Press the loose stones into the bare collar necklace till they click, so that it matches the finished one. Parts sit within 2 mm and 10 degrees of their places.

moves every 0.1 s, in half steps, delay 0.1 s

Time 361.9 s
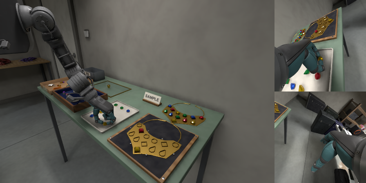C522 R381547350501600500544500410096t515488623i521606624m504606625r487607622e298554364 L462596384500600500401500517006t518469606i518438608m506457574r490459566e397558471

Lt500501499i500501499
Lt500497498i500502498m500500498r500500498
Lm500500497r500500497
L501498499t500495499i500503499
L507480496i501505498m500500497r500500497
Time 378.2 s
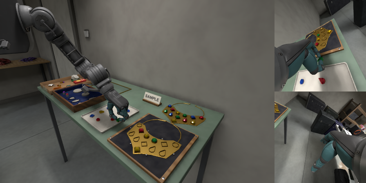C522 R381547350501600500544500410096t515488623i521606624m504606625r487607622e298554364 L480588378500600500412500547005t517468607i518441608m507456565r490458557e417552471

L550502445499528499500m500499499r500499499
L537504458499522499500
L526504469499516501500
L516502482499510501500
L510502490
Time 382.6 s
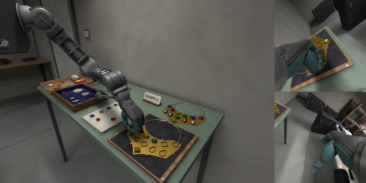C522 R381547350501600500544500410096t515488623i521606624m504606625r487607622e298554364 L493592364501600499424501565000t517463606i519449606m506456574r490460566e428548460

L484544513t501497499m500500498r500500499
Lr500500498
Lm500500498
hold
L483536511t501497500i500502502
L491516506t500500501i499497503
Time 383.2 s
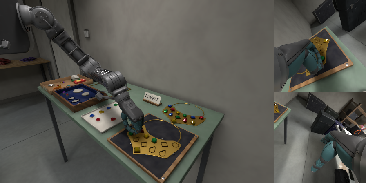C522 R381547350501600500544500410096t515488623i521606624m504606625r487607622e297554364 L493592364501600498424502565000t517463604i520449604m506456572r490460564e427549460

L500498500t500506503i498489504m500500502r500500501
L501490499t500511501i498484503r500500502
L501486499t500510501i498484502
L497484506500502500500i499490500m500500501
L489488517500504500500i499497500
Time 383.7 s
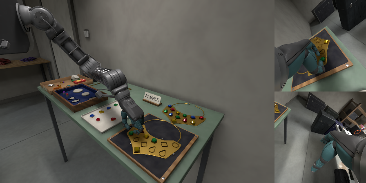C522 R381547350501600500544500410096t515488623i521606624m504606625r487607622e298554364 L493590364500600500424500565013t517472606i518433607m506456574r490460566e429548459

L479492532500506500500t500501500
L470496547500508500500
L460496565500512500500
L453498578500514500500
L449500582500516500500
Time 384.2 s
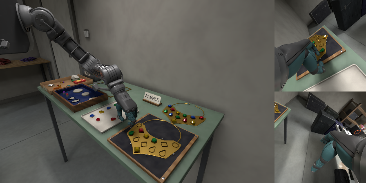C522 R381547350501600500544500410096t515488623i521606624m504606625r487607622e298554364 L486588377500600500429500571015t517474606i517432607m506456574r490460566e426546472

L447500580500516500500
L447500580500514500500
L449502582501514501500
L449502582501516501500
L450502580500516500500
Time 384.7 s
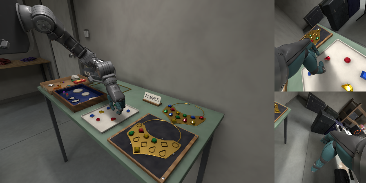C522 R381547350501600500544500410096t515488623i521606624m504606625r487607622e298554364 L471588399500600500440500580015t517474606i517432607m506456574r490460566e413539496

L452506576500514500500
L456512569501512501500
L466516554500510503500e453472535
L477518539499508501500e453494515
L486516523e462508504
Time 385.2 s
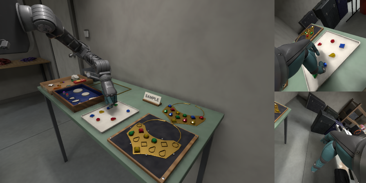C522 R381547350501600500545500410096t515488623i521606624m504606625r487607622e298554364 L460591417500600500450501587015t517474606i517432607m506456574r490460566e399528511

L491510511e475512497
L497504506e489506497
Le497502497
hold
hold
hold
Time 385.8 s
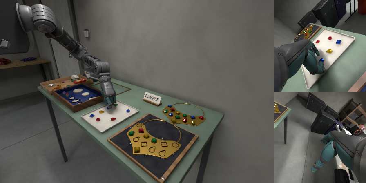C522 R381547350501600500544500410096t515488623i521606624m504606625r487607622e298554364 L458593420500600499451500587015t517474606i517432607m506456574r490460566e393530511

L501512501500502500500t500495500i500505500
L503522503
L501520501
L500510500i501505500
L500504500i501505500
